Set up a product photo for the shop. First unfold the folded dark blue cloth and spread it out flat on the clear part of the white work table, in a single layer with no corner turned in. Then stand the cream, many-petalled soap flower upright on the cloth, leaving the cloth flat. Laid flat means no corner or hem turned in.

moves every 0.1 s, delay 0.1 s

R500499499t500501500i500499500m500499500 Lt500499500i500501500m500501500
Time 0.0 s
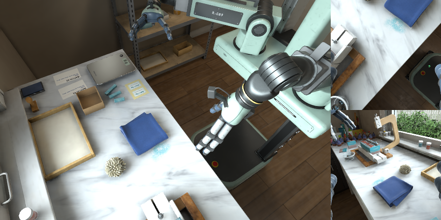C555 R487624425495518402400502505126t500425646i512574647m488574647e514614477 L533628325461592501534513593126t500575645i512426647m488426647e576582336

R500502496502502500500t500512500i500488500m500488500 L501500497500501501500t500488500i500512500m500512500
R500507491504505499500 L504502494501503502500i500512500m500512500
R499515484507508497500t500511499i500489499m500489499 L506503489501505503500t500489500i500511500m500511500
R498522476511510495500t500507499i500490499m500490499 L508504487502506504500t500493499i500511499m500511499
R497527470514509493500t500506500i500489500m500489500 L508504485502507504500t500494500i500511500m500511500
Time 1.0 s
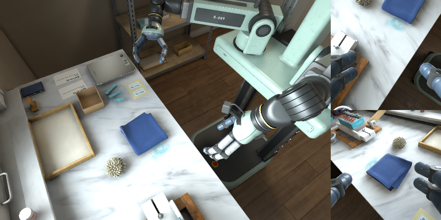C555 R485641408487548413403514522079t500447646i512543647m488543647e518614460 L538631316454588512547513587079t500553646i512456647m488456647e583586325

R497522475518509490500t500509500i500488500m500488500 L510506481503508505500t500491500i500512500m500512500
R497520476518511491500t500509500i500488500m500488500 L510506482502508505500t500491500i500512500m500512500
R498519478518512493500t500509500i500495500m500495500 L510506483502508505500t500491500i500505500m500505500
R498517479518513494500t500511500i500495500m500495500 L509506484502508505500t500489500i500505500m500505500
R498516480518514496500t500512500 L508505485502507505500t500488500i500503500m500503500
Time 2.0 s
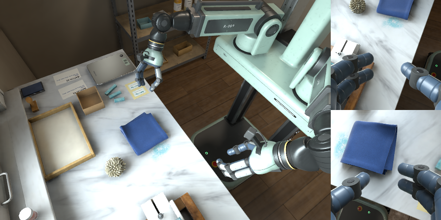C555 R483658390474586455422509562035t500471645i512524646m488524646e522609427 L544635304447581527562515577035t500528645i512476646m488476646e591593307

R498517480514517504500t500500501i500502501m500502501 Lt500500501
R498518479512517508500 Lt500502501
R498522478508516512500t500493502
R497527476505515515500
R494535478501511515500
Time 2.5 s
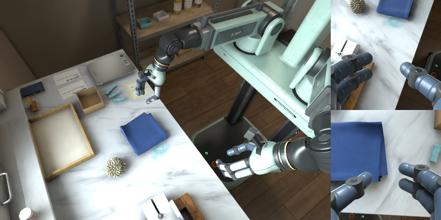C555 R481667382458588479440490580034t500473646i512525647m488525647e527613409 L545635304447581527562515577036t500527646i512475647m488475647e591593307

R490542482498507513500
R488542488497503509500
R489534493
R492522497
hold
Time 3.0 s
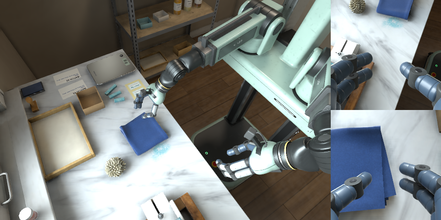C555 R477683376444581482449484585035t500473645i512525647m488525647e532629402 L544635304447581527562515577036t500527646i512475647m488475647e591593307

hold
hold
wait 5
R499503500
R498508500
R497513500
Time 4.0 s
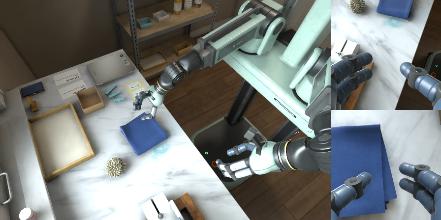C555 R476685376444581482449484585035t500473645i512525647m488525647e531632401 L545635304447581527562515577036t500527646i512475647m488475647e591593307

R497515500
R497516500
R497516500
R497515500
R498513500
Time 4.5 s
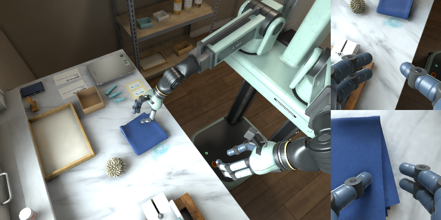C555 R475692376444581482449484585035t500473645i512525647m488525647e529637401 L545635304447581527562515577036t500527646i512475647m488475647e591593307

R498509500
hold
hold
hold
R500501500502500501500t500503501i500494500m500494500
R500500498504500502500
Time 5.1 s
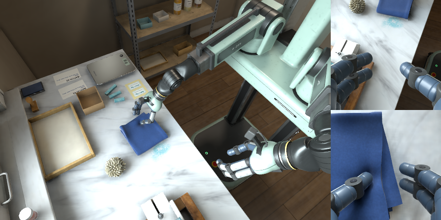C555 R475694376444581481449484585034t500474645i512525647m488525647e529639401 L545635304447581527562515577036t500527646i512475647m488475647e591593307

R501500497506500503500t500504501i500494500m500494500
R501500497506500503500t500504500i500494499m500494499
R501501497507500504500t500505500i500494499m500494499
R501501497508500504500i500494500m500494500
R502502497508501504500t500504500m500495500
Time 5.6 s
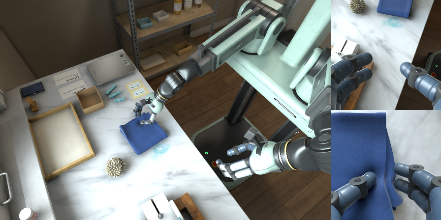C555 R475693375442580485449478584022t500479645i512518647m488518647e530639398 L545635304447581527562515577036t500527646i512475647m488475647e591593307

R502501497507501504500t500504500i500496500m500495500
R502501497505500503500t500503501i500495500m500495500
R501500497t500503501i500495500m500495500
R501500497t500503501i500495500m500495500
R501499497t500504501i500495500m500494500
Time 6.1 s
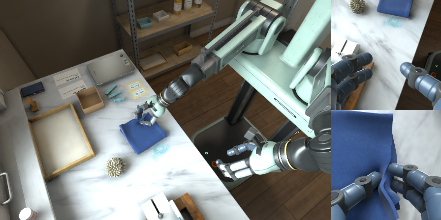C555 R476694373437577493451468581007t500486645i512511647m488511647e533640394 L545635304447581527562515577036t500527646i512475647m488475647e591593307

R501499497t500504500i500494500m500493499
R502499497t500505500i500494500m500492499
R502500497t500506499i500494499m500496498
R502499497t500502499i500496499m500495498
R502495497t500512494i500490495m500486494
